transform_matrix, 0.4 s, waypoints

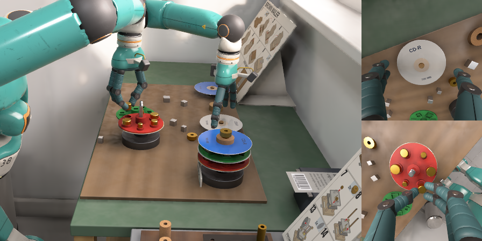R 377 175 110, -2 -5 -100, -72 -70 5, 9, tips 0 -14 145, 12 13 147, -12 11 145. L 626 263 61, 0 0 -100, -28 -96 0, 126, tips 0 76 145, 12 -74 147, -12 -74 146. Base. Camera 571 -882 567, -5 90 -43, 100 7 5
right matrix: 0.697 -0.716 -0.023 0.377 -0.716 -0.696 -0.048 0.175 0.018 0.050 -0.999 0.110; gripper: 0.009; thumb: 0.000 -0.014 0.145; index: 0.012 0.013 0.147; middle: -0.012 0.011 0.145
left matrix: 0.959 -0.284 -0.003 0.626 -0.284 -0.959 0.000 0.263 -0.003 0.001 -1.000 0.061; gripper: 0.126; thumb: 0.000 0.076 0.145; index: 0.012 -0.074 0.147; middle: -0.012 -0.074 0.146
base: 0.000 0.000 0.000

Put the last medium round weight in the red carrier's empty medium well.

right matrix: 0.698 -0.716 -0.023 0.376 -0.716 -0.696 -0.045 0.176 0.016 0.048 -0.999 0.094; gripper: 0.000; thumb: 0.000 -0.011 0.143; index: 0.012 0.007 0.144
left thumb: 0.000 0.075 0.145; index: 0.012 -0.074 0.146
